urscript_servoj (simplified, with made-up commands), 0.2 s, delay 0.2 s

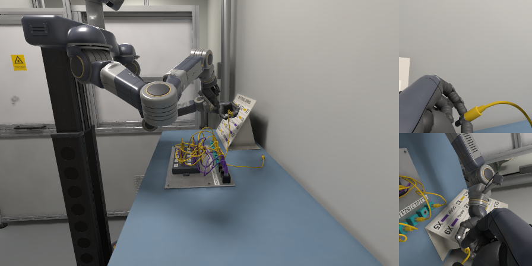R joints 33 72 -68 99 81 -67 -54, 503 -6 272, 52 11 -85, -21 98 0, 12, tips 15 27 124, 15 66 125, 6 44 74, -10 40 66, -21 39 60. L joints 29 23 -29 85 76 -48 -13, 595 77 198, 23 -83 -51, -90 3 -44, 1, tips 18 -35 106, 18 -57 108, 6 -45 63, -10 -43 56, -22 -41 51. Torso joints 670. Base. Camera 384 -953 405, 5 96 -26, 100 -5 -1
right: servoj([0.5844, 1.2595, -1.1880, 1.7356, 1.4097, -1.1617, -0.9444])
right: rq_move(222)
right: set_thumb([0.015, 0.027, 0.124])
right: set_index([0.015, 0.066, 0.125])
right: set_middle([0.006, 0.044, 0.074])
right: set_ring([-0.010, 0.040, 0.066])
right: set_little([-0.021, 0.039, 0.060])
left: servoj([0.5077, 0.4065, -0.5076, 1.4754, 1.3213, -0.8338, -0.2321])
left: rq_move(252)
left: set_thumb([0.018, -0.035, 0.106])
left: set_index([0.018, -0.057, 0.108])
left: set_middle([0.006, -0.045, 0.063])
left: set_ring([-0.010, -0.043, 0.056])
left: set_little([-0.022, -0.041, 0.051])
set_torso([0.670])
set_base([0.000, 0.000, 0.0000])

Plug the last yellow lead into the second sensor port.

right: servoj([0.3731, 1.2536, -1.1552, 1.4907, 1.5413, -1.0924, -1.3569])
right: set_ring([-0.010, 0.040, 0.067])
left: servoj([0.5579, 0.2699, -0.4624, 1.5523, 1.4552, -0.8829, -0.3265])
left: rq_move(255)
left: set_thumb([0.020, -0.046, 0.101])
left: set_index([0.020, -0.047, 0.101])
left: set_middle([0.006, -0.045, 0.064])
left: set_little([-0.022, -0.042, 0.051])
